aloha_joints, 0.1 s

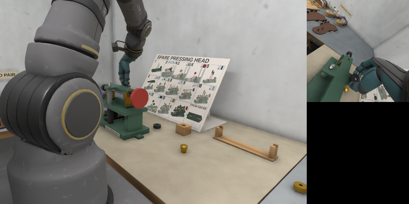R joints -22 19 19 94 24 39 -52, 402 361 993, 0 0 -100, 25 97 0, 19, tips 13 23 104, 19 54 105, 4 56 105. Torso joints 511. Base. Camera -16 -294 1117, 63 73 -25, 76 -64 3
[-0.382, 0.339, 0.335, 1.644, 0.420, 0.686, -0.905, 0.24, 0.013, 0.023, 0.104, 0.019, 0.054, 0.105, 0.004, 0.056, 0.105, 0.511, 0.000, 0.000, 0.000]

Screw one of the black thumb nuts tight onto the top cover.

[-0.391, 0.334, 0.326, 1.647, 0.410, 0.676, -0.877, 0.05, 0.019, 0.067, 0.077, 0.016, 0.025, 0.090, 0.004, 0.037, 0.096, 0.511, 0.000, 0.000, 0.000]
